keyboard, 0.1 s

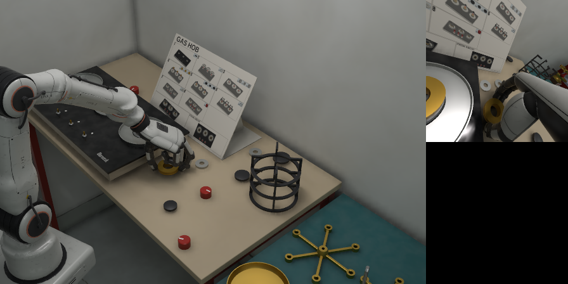R -144 1164 1394, -2 100 0, 99 2 10, 64, tips 21 23 176, 34 108 178, 9 108 178, -14 57 93, -30 56 85. Base. Camera 1187, 0 61 79, 100 0 0

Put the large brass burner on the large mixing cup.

> x1 thumb 0 1 0
